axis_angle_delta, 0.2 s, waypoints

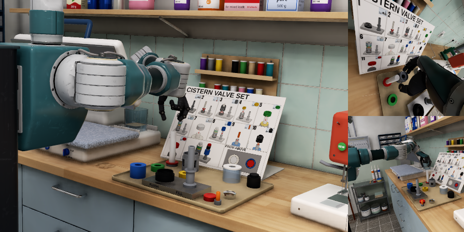R 668 112 182, 0 0 -100, 73 -69 0, 40, tips 15 20 124, 24 74 125, 6 74 125, -10 40 66, -21 39 60. Base. Camera -618 -881 469, 78 60 -17, 61 -79 4

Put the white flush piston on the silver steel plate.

position: 0.5 0.0 -1.7; gripper: 3.0; thumb: 0.0 0.8 -0.1; index: 0.0 -0.3 0.0; middle: 0.0 -0.3 -0.1; ring: 0.0 0.0 -0.1; little: 0.0 0.0 -0.1
base: 0.0 0.0 0.0
